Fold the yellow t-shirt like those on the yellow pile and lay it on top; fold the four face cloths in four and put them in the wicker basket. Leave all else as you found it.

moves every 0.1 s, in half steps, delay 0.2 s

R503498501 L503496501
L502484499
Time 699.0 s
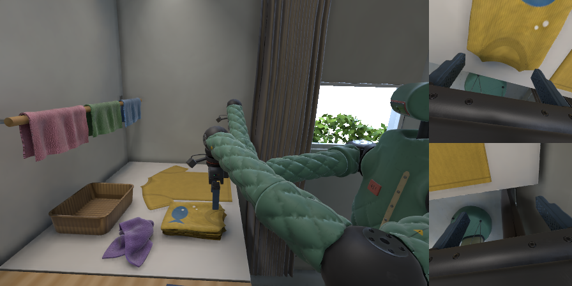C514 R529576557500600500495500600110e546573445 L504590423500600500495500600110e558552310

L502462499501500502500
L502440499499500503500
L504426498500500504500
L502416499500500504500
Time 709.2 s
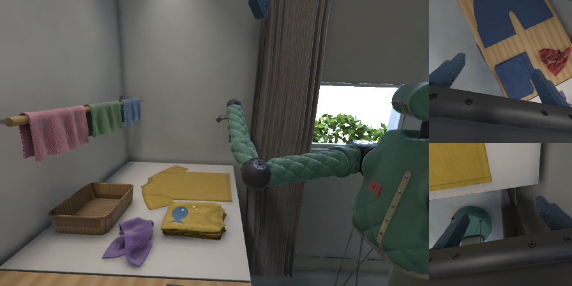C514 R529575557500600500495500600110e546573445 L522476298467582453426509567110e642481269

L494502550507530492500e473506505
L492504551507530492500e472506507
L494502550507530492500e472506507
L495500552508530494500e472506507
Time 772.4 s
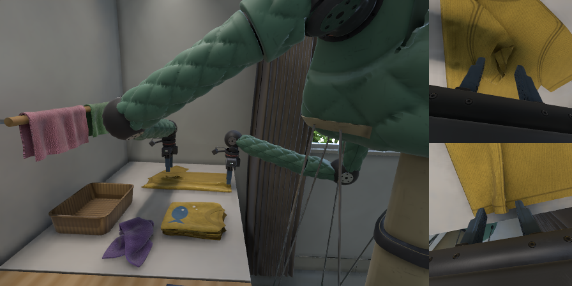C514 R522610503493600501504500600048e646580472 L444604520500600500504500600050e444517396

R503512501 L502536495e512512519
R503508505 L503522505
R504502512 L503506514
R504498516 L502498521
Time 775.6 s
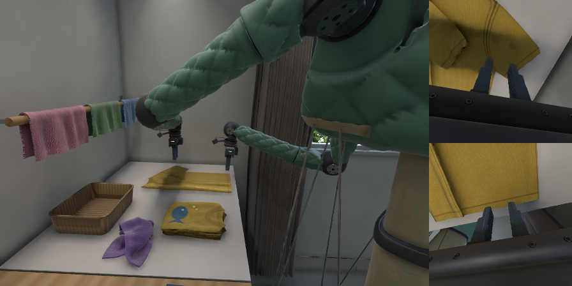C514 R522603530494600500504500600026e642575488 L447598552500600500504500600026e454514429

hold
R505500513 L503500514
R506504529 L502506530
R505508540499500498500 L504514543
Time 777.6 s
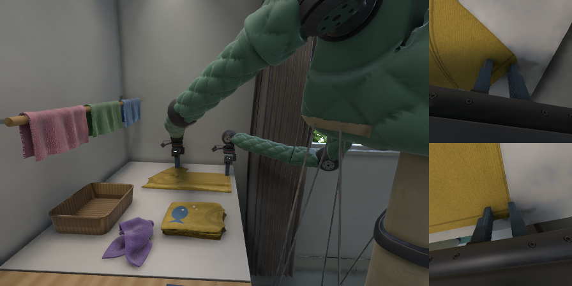C514 R523617545498600500504500600022e640573495 L447617569500600500504500600023e474517453

R501500493503500501497 L502498490500500500497
R501502493
R501502493500500500496 L500498491500500500497
R500500491 L502498490
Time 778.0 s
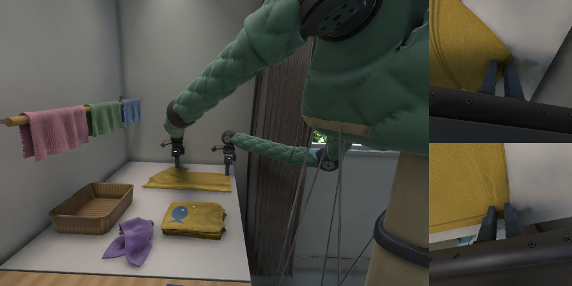C514 R523617544498600500504500600014e640573494 L447617568500600500504500600013e474518452

R500502491500500500497 L502498490500500500497
R500502491 L500498491
R503500492 L500498491500500500495
R503502492 L503498492
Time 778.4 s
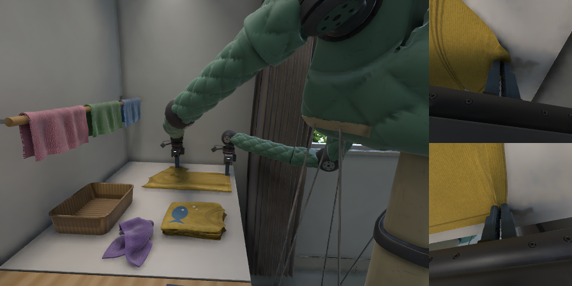C514 R523617543498600500504500600005e640573494 L447617567500600500504500600005e472518450

Le514492522
R502502495 L502498495
hold
hold
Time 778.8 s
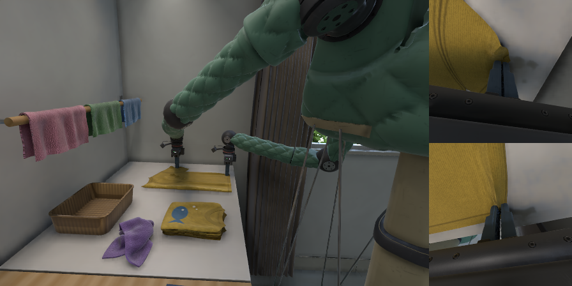C514 R523617542498600501504500600005e641573494 L447617567500600500504500600001e471518449

hold
R503498496502500499500 L503488496503500501500
R502492495506500499500 L502476495506500499500
R502488495509500500495 L501468493509500500500
R502486495509500500500 L502464490509500500500
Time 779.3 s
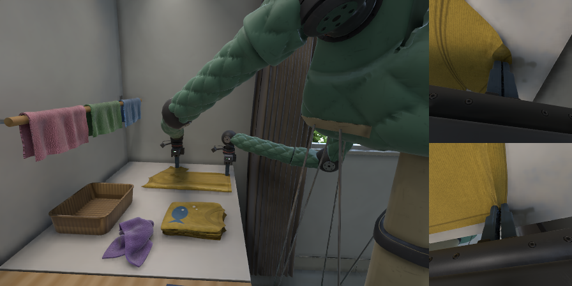C514 R523617542498600502504499600005e641573493 L447616566500600501504499600001e470517448

R502484495510500502500 L503460487511498499500
R501484493512502501500 L501460484513500498500
R501484493513502500500 L501458479513500500500
R501484493512500501500 L500460478511500499500
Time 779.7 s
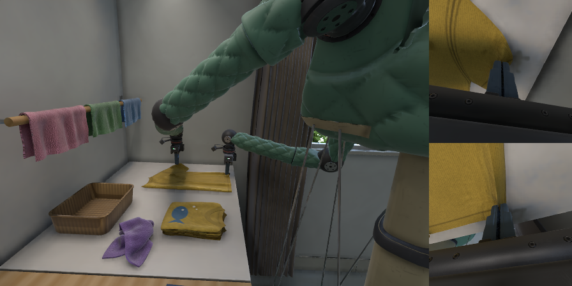C514 R523614541498600510504491599003e643574493 L447608564500600510504490599001e462518437

R502488495507500501500 L502472486508500498500
L502488495
hold
hold
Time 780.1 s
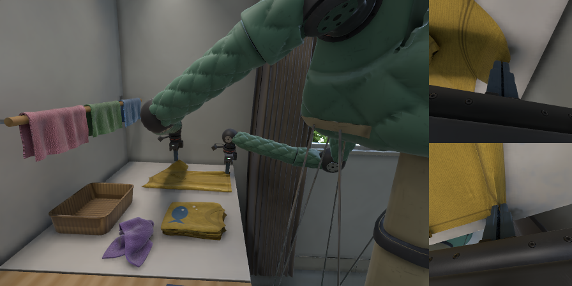C514 R523612540498599515505485599003e644574493 L447603561501599515504485599001e457518430

hold
hold
R501490493506500499500 L503480483505500502500
R501486488513500498500 L500466469512500501500
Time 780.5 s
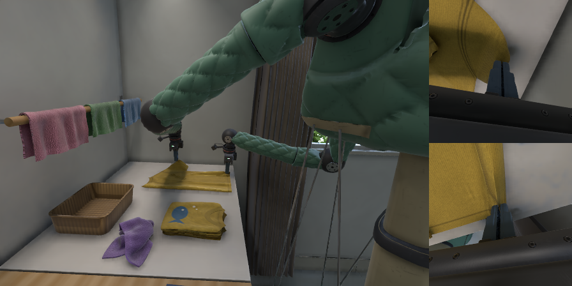C514 R523612540498599515505485599003e643574493 L447603562501599515504485599001e457518430

R501482484515500499500 L498458456515498499500e468498442
R502482481516500501500 L501460453515500499500
R502484481516500501500 L501464448515500499500
R502486481516500501500 L499468445515500499500
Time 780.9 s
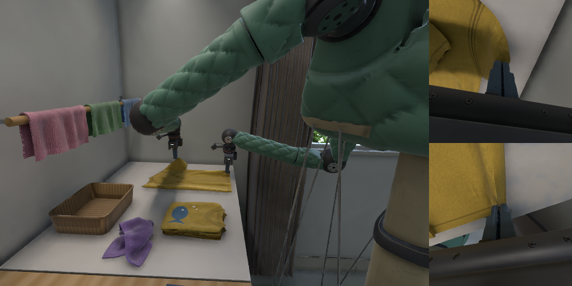C514 R523610538499597523505477597002e644574492 L447597555501597523503477597001e452518420

R501488479516500501500 L499472440517500498500
R500490478516502501500 L500476439517500498500
R502492477518502500500 L500482435517500498500
R502494477517500498500 L500486433515500499500e484498420
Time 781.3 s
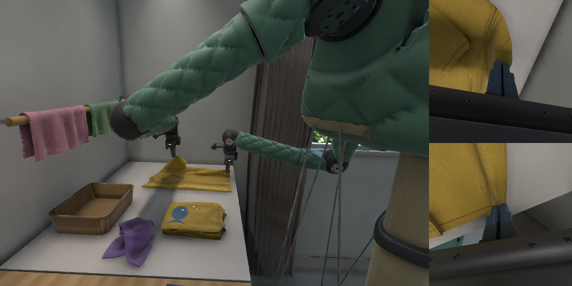C514 R522607533498594535505465593002e646575490 L446591542501593535503464593001e444518397

R503494476517500498500 L500492430516500501500
R502496477518500500500 L501496432518500500500
R502498477516502501500 L502504434517500498500
R502500477516500501500 L499508436517500498500
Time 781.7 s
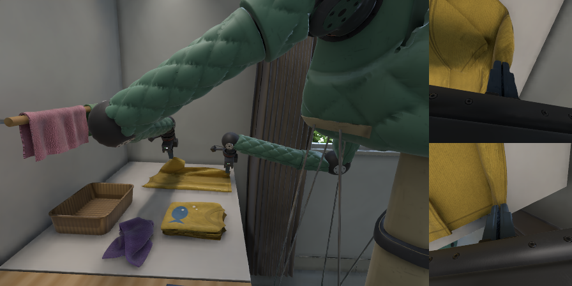C514 R522606528499588547505453588002e648575489 L445589528501589546503454588001e441518378

R501500479516500501500 L500514439515500499500
R502502481516500501500 L501518444515500499500
R503504483516500501500 L501520450515500499500
R503506483516500501500 L500524451516500501500
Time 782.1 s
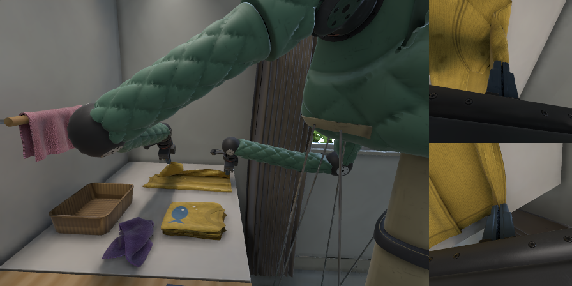C514 R522607524499583556506444582002e648576487 L445592515502583556503444583001e442518361

R502506486516500501500 L503526458516502501500e508502458
R502508486513502500500 L501528462515500499500e507502465
R501508488513502500500 L500530469515500499500
R502508490513500500500 L503530474513500500500
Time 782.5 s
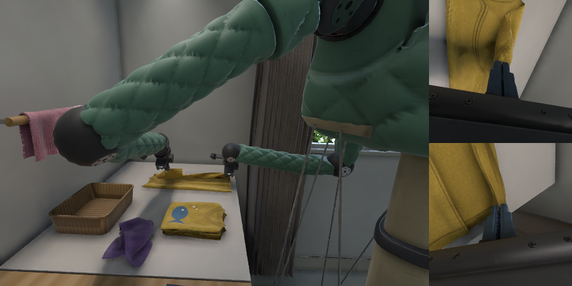C514 R522608521499576564506436576002e649576486 L445597507502577564503436577001e443518352

R504508494511500499500 L503528480509500500500
R504508495507500501500 L503528485506500499500
R503506496 L504526489
R504506498 L503524492
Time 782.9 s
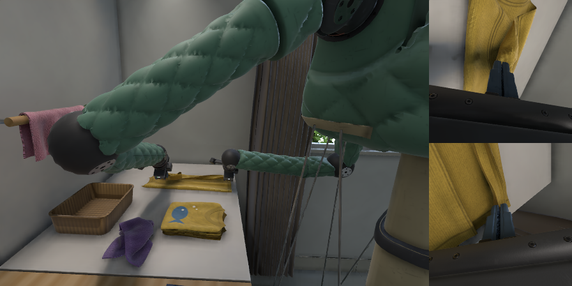C514 R522611519499571571506429571002e649577485 L444605502503571570502430571001e446520345

R502504499 L502522495
R502504499 L504518498
L504510500
hold
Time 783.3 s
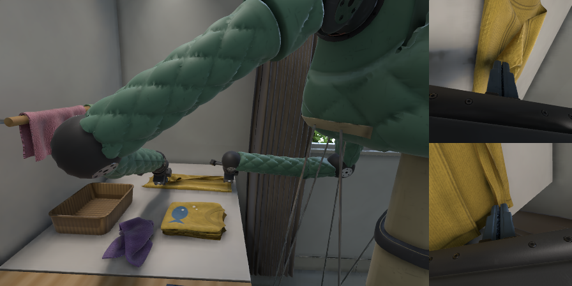C514 R522613519499570571506429570002e649577484 L444610500503571571502429571001e447522345

hold
L504496498
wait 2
R503492505496500500500 L503480505496500502500
R502484513491500500500 L505464513492500502500
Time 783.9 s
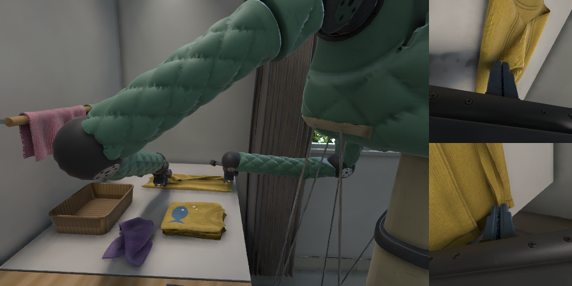C514 R522613519499570571506429570002e649577484 L444611500503571571502429571001e447522345

R502480517489500501500 L505450522489500501500e482482531
R505480518487500502500 L506446529487500500500
R504484521485498501500 L503444537485500501500
R504488521482498500500 L507448544482500500500
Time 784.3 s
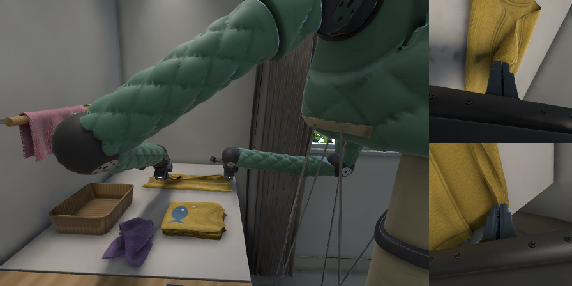C514 R522610521499575567507434575002e649576485 L444604504502575566503434575001e446521347

R504490521482500500500 L505448554480500501500
R504492521482500500500 L506454560480500501500
R503494523483500502500 L506462564483500502500
R503496523483498502500 L506472564482500500500
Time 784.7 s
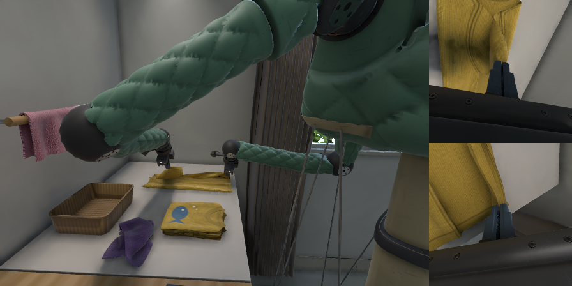C514 R522608526498582557506443582002e649576487 L445594513502583556503444583001e442518358

R504496521483498502500 L505480563480500501500
R503496519485500501500 L505484558480500501500e501494598
R504496516487500502500 L506490551483500502500
R503496514491500500500 L505492540487500502500
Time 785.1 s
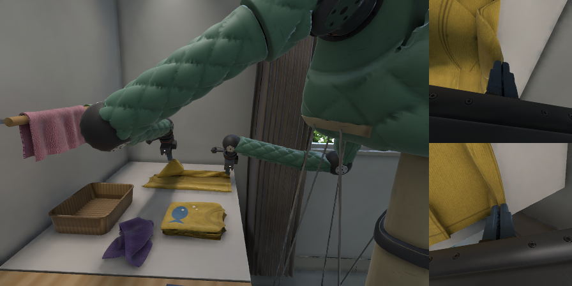C514 R522608530497589546506454589002e649575489 L445589527502589545503455589001e441518375

R503496505 L505498513
R502498495503500501500 L502502486503500501500
R503500487509500500500 L500504469512500501500
R503500487511500499500 L502506463513500500500
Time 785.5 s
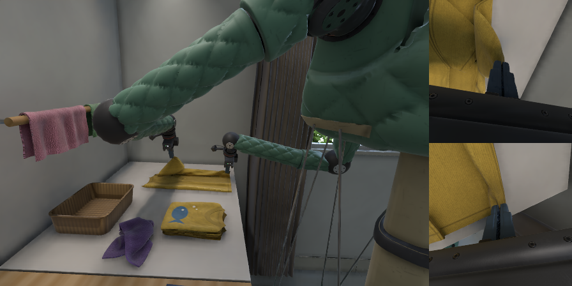C514 R522608533497591542506459591002e648575490 L445589533501592538503462592001e442517387

R503500487511500499500 L502510461513500500500
R504502489512500501500 L502514461515500499500
R503504487513500500500 L502518459515500499500
R501502488513502500500 L501520457515500499500
